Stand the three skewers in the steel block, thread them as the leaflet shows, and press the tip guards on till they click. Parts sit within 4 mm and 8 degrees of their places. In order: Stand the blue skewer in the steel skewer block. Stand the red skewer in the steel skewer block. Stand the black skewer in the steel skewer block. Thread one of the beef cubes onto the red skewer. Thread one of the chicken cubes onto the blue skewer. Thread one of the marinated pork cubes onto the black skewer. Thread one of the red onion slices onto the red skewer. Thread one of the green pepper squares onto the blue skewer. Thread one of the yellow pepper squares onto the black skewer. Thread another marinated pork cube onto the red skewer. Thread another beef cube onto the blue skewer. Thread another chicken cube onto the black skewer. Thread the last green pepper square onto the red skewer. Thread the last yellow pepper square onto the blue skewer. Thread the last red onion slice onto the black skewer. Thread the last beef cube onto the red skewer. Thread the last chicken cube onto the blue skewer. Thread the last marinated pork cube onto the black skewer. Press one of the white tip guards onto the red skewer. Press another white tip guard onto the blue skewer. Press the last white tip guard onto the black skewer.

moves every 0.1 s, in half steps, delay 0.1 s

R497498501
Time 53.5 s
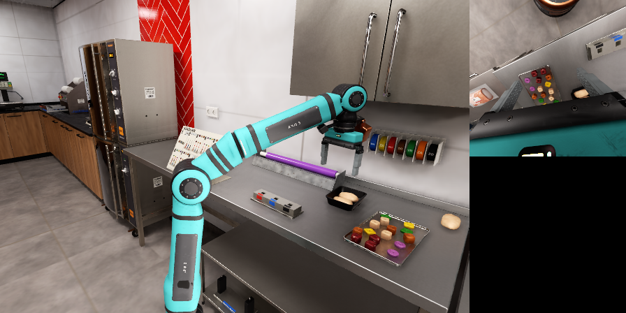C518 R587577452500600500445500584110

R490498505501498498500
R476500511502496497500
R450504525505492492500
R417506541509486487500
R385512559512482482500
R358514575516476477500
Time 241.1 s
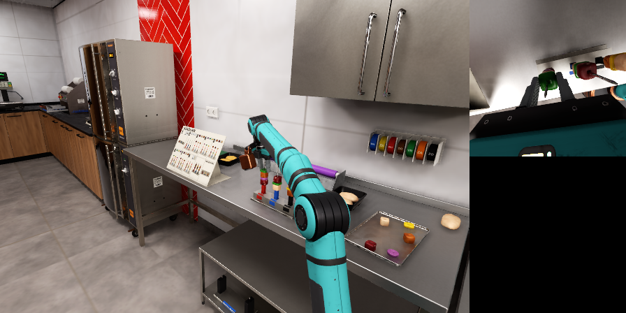C518 R537612540518597516568500426034

hold
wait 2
R498496496
R491490488
R484480475502500501497
R476466445502502501500
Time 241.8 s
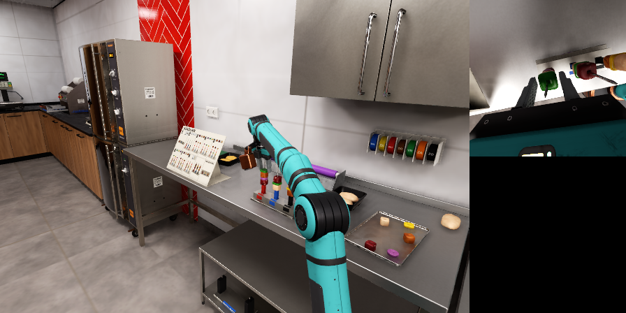C518 R537612539518597516568500426044

R479454414502506501500
R506458379500512500500
R540470358500520500500
R579488348500526500500
R609500347500530500500
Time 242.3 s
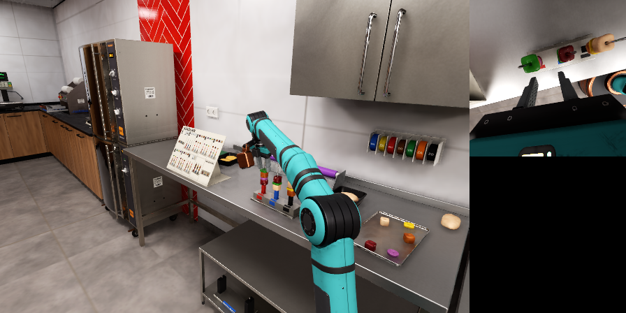C518 R537606522519597516563500422041

R628508356500532500500
R642514365500534500500
R655520380498536499500
R663524393498538499500
R672528409498540499500
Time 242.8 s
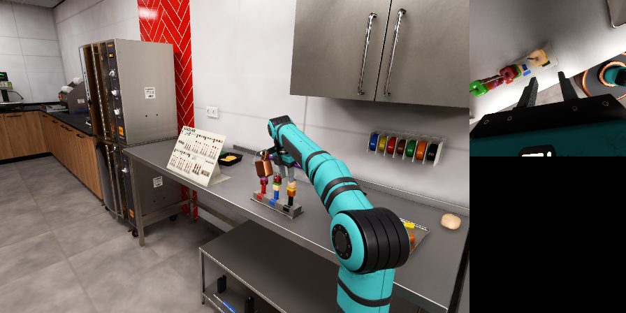C518 R559607499521597512547501412041

R676530423498542499500
R683532434500544500500
R685532445500544500500
R688536452500546498500
R689536460500546498500
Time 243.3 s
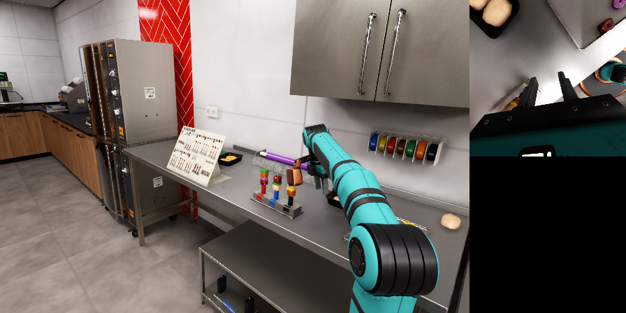C518 R595614484523597505520500402041

R691538468500548498500
R692538476500548498500
R693540483498550498500
R692540491500550498500
R693542499500550498500
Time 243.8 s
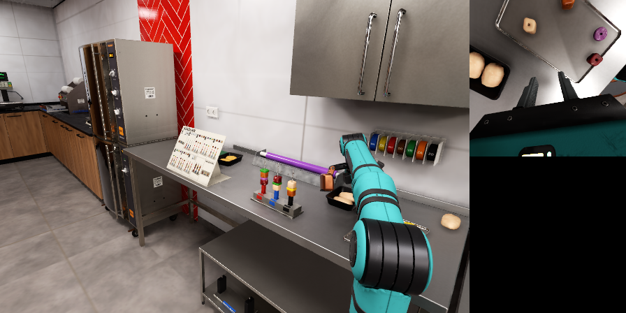C518 R630622479523597497489500401041

R692542503500550498500
R692542505499550498500
R687544507499550498500
R671544507499546498500
R644546506499538498500
